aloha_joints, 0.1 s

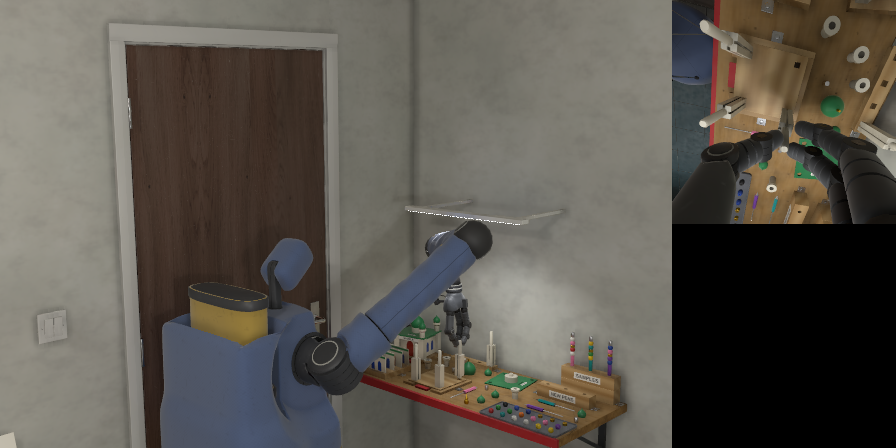R joints 131 21 -125 95 -75 33 148, 798 -139 158, 0 -9 -100, 99 12 -1, 8, tips 0 -12 176, 15 23 178, -15 14 176. Torso joints 462. Base. Camera -1580 -1869 1049, 71 69 -16, 70 -72 -1
[2.283, 0.370, -2.175, 1.657, -1.314, 0.581, 2.589, 0.05, 0.000, -0.012, 0.176, 0.015, 0.023, 0.178, -0.015, 0.014, 0.176, 0.462, 0.000, 0.000, 0.000]

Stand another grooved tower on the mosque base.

[2.280, 0.363, -2.178, 1.649, -1.319, 0.588, 2.583, 0.00, 0.000, -0.008, 0.174, 0.015, 0.023, 0.178, -0.015, 0.008, 0.174, 0.462, 0.000, 0.000, 0.000]
